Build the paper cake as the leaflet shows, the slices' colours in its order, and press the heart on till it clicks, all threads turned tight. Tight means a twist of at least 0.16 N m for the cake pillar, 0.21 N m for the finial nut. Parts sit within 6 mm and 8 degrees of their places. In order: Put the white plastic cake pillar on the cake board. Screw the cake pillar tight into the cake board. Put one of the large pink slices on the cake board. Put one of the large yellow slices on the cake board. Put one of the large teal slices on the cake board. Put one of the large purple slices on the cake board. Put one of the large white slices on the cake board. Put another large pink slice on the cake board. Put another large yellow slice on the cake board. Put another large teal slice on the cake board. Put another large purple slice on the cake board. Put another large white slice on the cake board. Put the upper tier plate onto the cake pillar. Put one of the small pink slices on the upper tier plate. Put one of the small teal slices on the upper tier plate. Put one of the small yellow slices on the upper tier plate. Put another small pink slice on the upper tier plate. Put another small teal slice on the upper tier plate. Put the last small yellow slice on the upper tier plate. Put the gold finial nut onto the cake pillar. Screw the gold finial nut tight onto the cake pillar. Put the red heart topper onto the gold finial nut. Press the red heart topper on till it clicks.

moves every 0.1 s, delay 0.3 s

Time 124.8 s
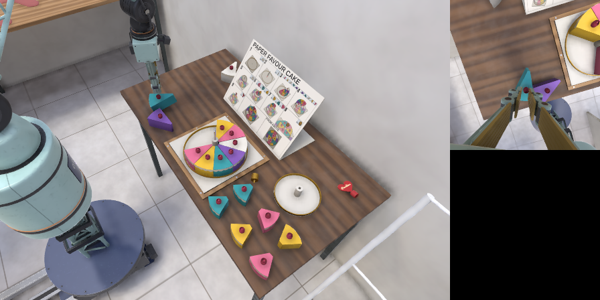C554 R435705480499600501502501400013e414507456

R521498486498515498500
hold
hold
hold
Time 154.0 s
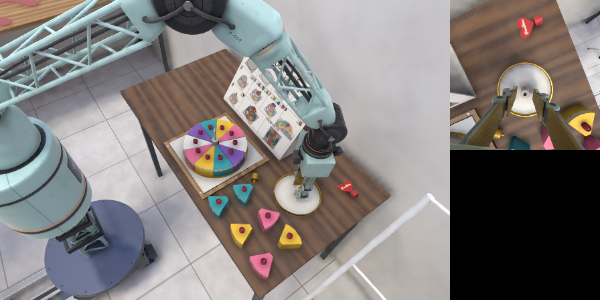C554 R568732377499600500502500400046e488562378

hold
R500500500500500500460
R500500500500500500460
R500500500500500500460
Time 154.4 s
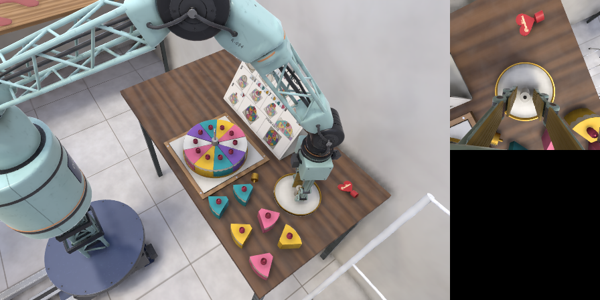C554 R568734377500600500502500400046e488563378

R500500500500500500460
R500500500500500500468
hold
hold
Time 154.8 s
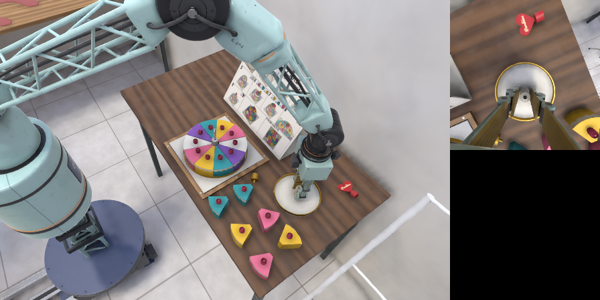C554 R568734377500600500502500400023e488563378

hold
R499491501
R496481503
R487468508
R477462514
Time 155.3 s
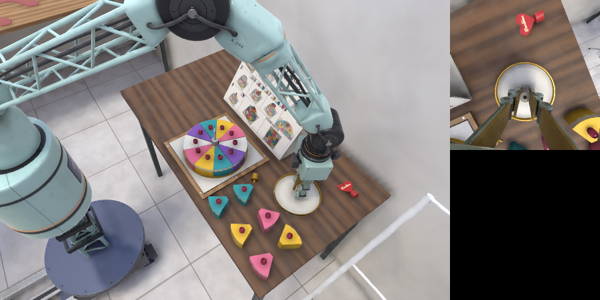C554 R567734377500600500502500400022e488562378

R466460522
R457462528
R452467530
R450468531
